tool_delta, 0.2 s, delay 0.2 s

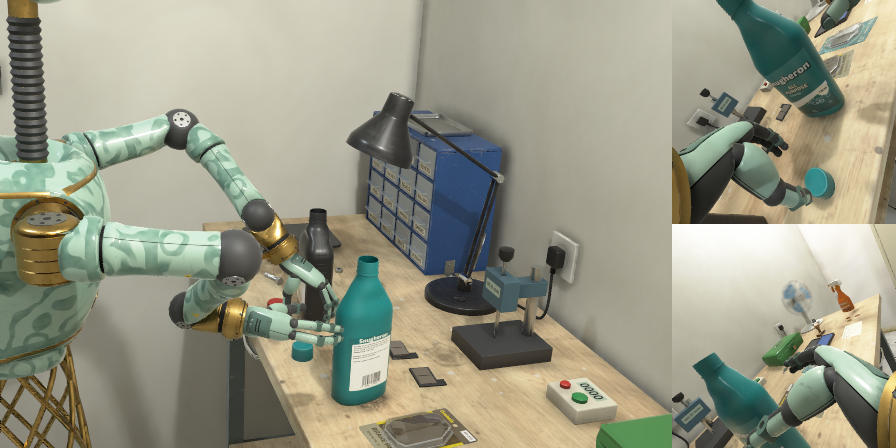R 4 562 1123, 80 17 58, 59 0 -81, 81, tips 13 -10 103, 18 89 104, 3 90 105. L -16 643 1296, 0 100 0, -99 0 14, 55, tips 13 -6 105, 18 -73 106, 4 -73 105. Camera 726, 2 34 94, 100 -6 0

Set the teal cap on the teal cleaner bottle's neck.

R491501527500500500494t500507502i500496502m500497500 L500503529501499500492t500496500i500503500m500502500
